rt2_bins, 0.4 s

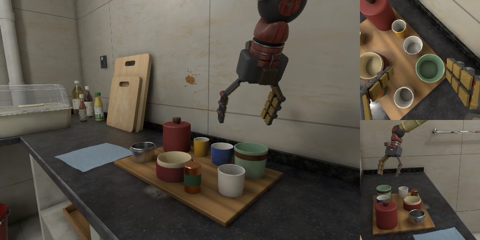R 745 -305 176, 31 36 -88, 74 -67 -1, 113. Camera 222 -541 281, 73 65 -19, 66 -75 -1

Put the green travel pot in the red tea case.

0 147 111 109 143 110 107 37
